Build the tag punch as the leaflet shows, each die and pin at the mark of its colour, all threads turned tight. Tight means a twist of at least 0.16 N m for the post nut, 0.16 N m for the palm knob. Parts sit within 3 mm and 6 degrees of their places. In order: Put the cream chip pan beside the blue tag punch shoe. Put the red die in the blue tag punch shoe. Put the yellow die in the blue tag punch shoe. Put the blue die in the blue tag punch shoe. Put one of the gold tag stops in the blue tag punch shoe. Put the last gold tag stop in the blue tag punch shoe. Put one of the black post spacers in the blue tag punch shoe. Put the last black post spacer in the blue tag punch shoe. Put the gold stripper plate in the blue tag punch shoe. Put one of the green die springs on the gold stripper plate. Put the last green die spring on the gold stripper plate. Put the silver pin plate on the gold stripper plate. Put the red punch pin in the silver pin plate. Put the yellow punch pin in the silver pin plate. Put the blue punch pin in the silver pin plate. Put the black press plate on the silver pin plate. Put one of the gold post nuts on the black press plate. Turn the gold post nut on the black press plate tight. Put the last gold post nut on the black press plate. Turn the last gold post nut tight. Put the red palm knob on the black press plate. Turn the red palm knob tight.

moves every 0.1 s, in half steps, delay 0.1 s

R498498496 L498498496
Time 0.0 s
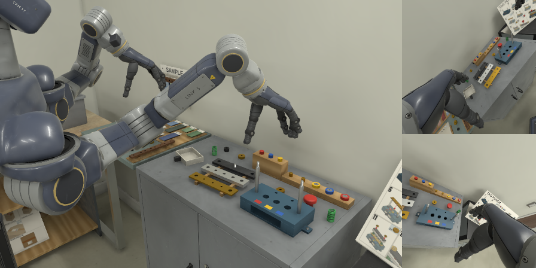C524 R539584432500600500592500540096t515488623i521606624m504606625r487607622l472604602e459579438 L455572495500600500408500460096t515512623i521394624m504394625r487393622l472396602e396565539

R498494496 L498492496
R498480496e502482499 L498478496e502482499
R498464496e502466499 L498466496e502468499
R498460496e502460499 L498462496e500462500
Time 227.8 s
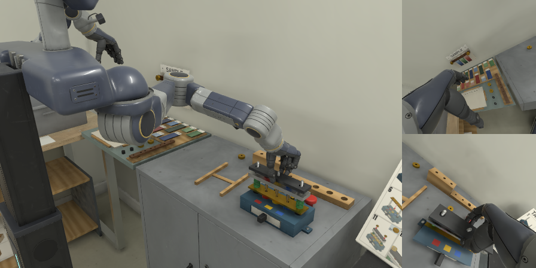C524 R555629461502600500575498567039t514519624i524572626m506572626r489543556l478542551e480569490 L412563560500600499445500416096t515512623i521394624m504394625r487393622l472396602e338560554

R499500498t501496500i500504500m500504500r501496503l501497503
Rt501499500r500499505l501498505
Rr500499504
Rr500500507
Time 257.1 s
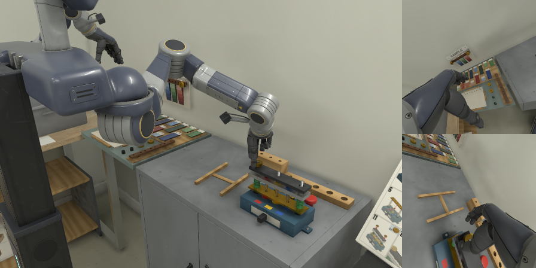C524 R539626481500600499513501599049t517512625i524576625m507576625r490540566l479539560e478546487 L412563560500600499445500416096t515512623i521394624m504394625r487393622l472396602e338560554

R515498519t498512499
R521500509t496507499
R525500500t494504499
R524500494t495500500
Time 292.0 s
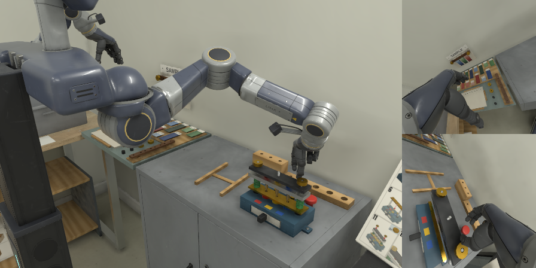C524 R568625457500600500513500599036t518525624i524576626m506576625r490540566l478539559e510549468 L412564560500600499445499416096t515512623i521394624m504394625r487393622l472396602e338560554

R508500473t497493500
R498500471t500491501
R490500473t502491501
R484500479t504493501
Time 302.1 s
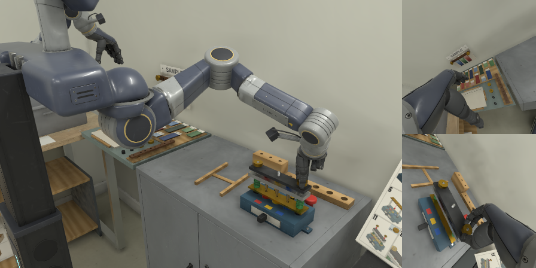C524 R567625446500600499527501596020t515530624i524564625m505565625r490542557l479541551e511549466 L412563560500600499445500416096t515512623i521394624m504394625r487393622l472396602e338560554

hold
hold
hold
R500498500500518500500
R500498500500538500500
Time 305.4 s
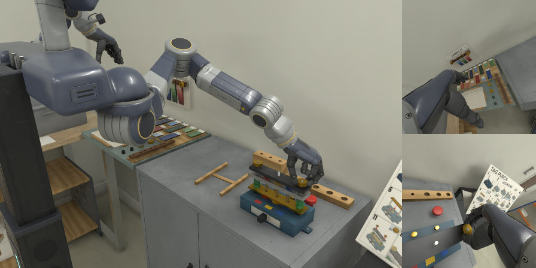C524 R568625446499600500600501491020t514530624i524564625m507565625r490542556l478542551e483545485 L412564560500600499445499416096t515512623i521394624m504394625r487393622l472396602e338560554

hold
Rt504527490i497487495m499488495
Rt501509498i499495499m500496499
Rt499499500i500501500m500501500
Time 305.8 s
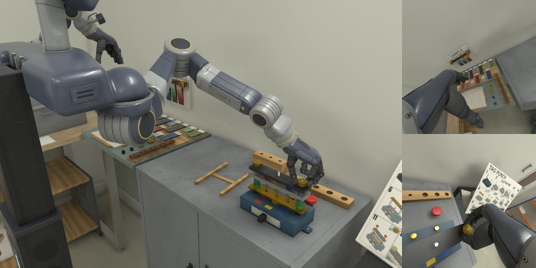C524 R568625446499600500599501490021t515529624i524564625m506565625r490542556l478542551e482545485 L412563560500600499445500416096t515512623i521394624m504394625r487393622l472396602e338560554

Rt499498500i500502500m501502500
R498500496500500500500t499498500i500503500m501504500
Rt500497500i500504500m500504500
Rt500490499i500510500m500510500r500500503l500499502
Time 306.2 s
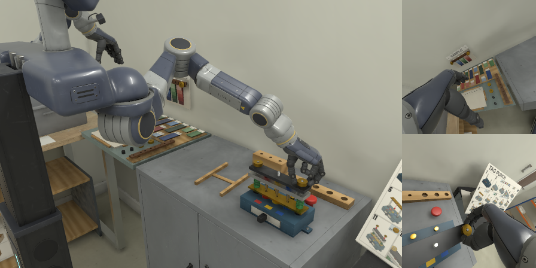C524 R568625446500600500599500490027t514526625i524567625m507568625r490542556l478542551e482545485 L412563560500600499445500416096t515512623i521394624m504394625r487393622l472396602e338560554

Rt501492500i500508500m499507500r500499504l500498505
Ri500505500r500500505l500499504
Rt500499500r500500504
Rr500500503l500500502
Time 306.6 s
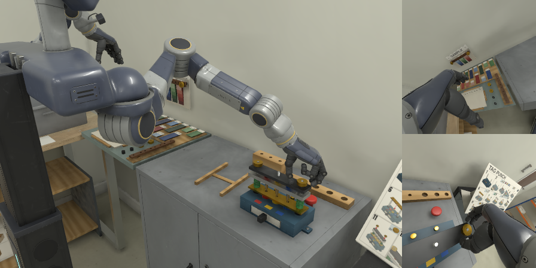C524 R568625446499600500599500490043t515518625i524575625m506576626r490542560l478540555e482545485 L412563560500600499445500416096t515512623i521394624m504394625r487393622l472396602e338560554

hold
Rr500500502
Rr500500502l500500502
hold
Rr500499501
Rr500499501l501500501
hold
Rr500499501l501499501
R500500496
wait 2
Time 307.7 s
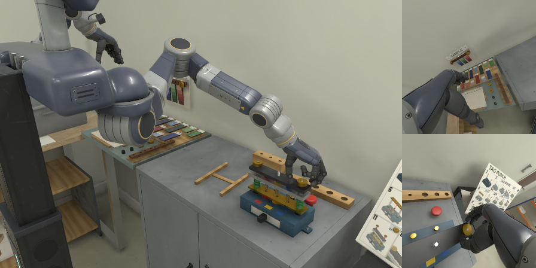C524 R568625446499600500599501490042t515518624i524575625m506576626r490540566l479539560e482545485 L412563560500600499445500416096t515512623i521394624m504394625r487393622l472396602e338560554

hold
R501500497500488500500t500496500i500504500m500504500
R502498499500474500500
R502498499502468499500
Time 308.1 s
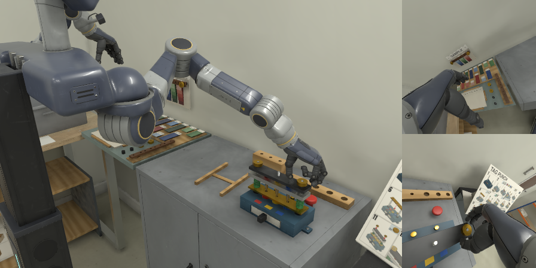C524 R568625446499600499600501497046t515517624i524577625m506578626r490540566l479539560e483545485 L412563560500600499445500416096t515512623i521394624m504394625r487393622l472396602e338560554

R501498497502468499500e525492487
R498500496500470500500
R498500496500470500500
R500500496500470500500
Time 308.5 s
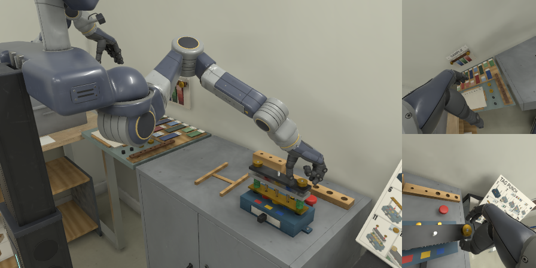C524 R568625446500600499598501521050t515515624i524579625m506580626r490540566l479539560e488544483 L412563560500600499445500416096t515512623i521394624m504394625r487393622l472396602e338560554

R501498497502468499500e527496483
R499500498502468499500
R498500496500470500500
R498500496501470502500
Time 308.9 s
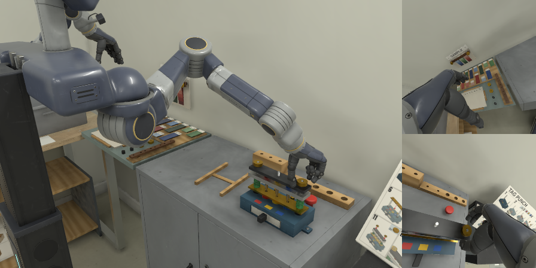C524 R568625446500600499590500544050t515514624i524579625m506580626r490540566l479539560e494544479 L412563560500600499445500416096t515512623i521394624m504394625r487393622l472396602e338560554

R501498497501470502500e528498481
R501500497500470500500
R499500498502472499500
R498508496502482499500
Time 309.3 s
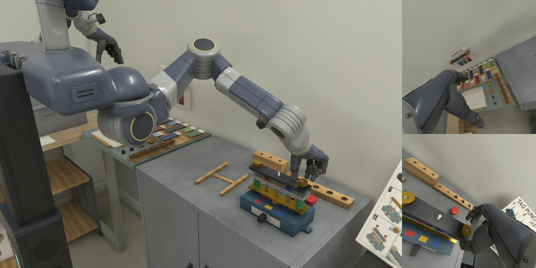C524 R568625446500600499577500564050t515514624i524579625m506580626r490540566l479539560e500544476 L412563560500600499445500416096t515512623i521394624m504394625r487393622l472396602e338560554

R498516496
R499518498501500502500
R499516498
hold
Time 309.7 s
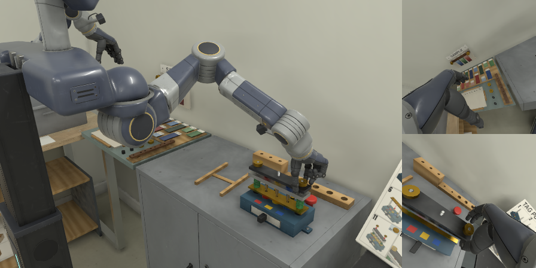C524 R568628446500600500574500568050t515514624i524579625m506580626r490540566l479539560e502546474 L412563560500600499445500416096t515512623i521394624m504394625r487393622l472396602e338560554

hold
hold
hold
R499500498
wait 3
R500500500
R499500503
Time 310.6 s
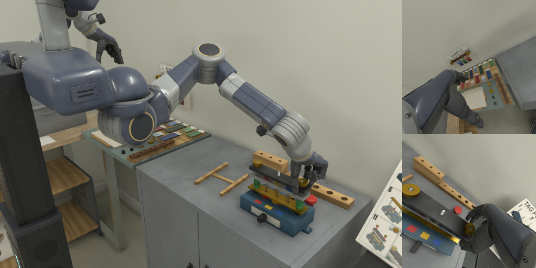C524 R568629446500600500574500567050t515514624i524579625m506580626r490540566l479539560e503547474 L412563560500600499445500416096t515512623i521394624m504394625r487393622l472396602e338560554

R499498503
R501498502499500498500e497494499
hold
hold
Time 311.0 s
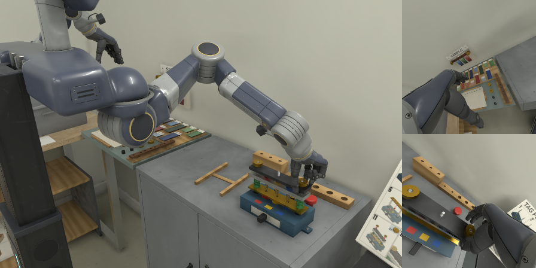C524 R568629447500600500574500568050t515514624i524579625m506580626r490540566l479539560e502547475 L412563560500600499445500416096t515512623i521394624m504394625r487393622l472396602e338560554

hold
R501500497
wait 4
R499498498501498502500
hold
hold
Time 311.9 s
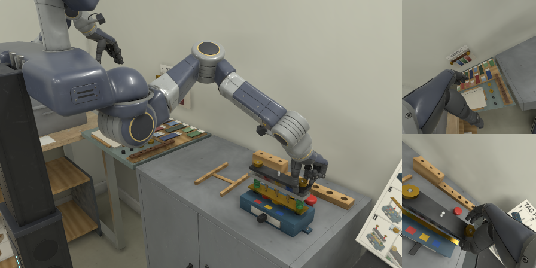C524 R568629447500600500573500568050t515514624i524579625m506580626r490540566l479539560e502546474 L412563560500600499445500416096t515512623i521394624m504394625r487393622l472396602e338560554

hold
hold
hold
R499500498
R499500498500502500500
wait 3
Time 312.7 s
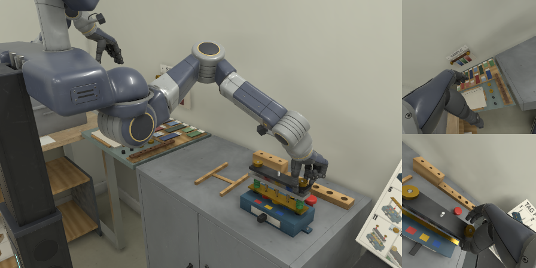C524 R568629447500600500574501567050t515514624i524579625m506580626r490540566l479539560e502546474 L412563560500600499445500416096t515512623i521394624m504394625r487393622l472396602e338560554

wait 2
R498500496501500497500
hold
R495500496
R494500494
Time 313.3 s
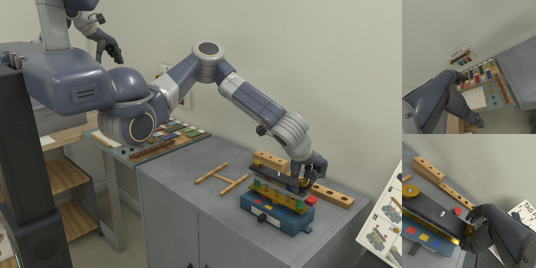C524 R568629447501600500574499567050t515514624i524579625m506580626r490540566l479539560e502546474 L412563560500600499445500416096t515512623i521394624m504394625r487393622l472396602e338560554

hold
hold
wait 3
R501498497501498502500
hold
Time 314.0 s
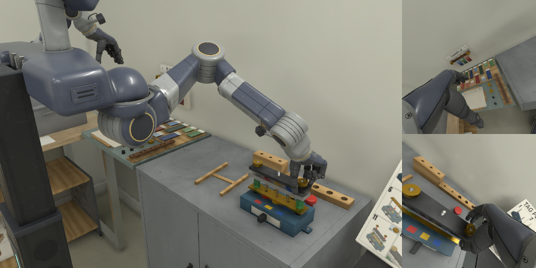C524 R568629446501600500574499567050t515514624i524579625m506580626r490540566l479539560e502546474 L412563560500600499445500416096t515512623i521394624m504394625r487393622l472396602e338560554

R502500499
hold
R500498500
R500498500
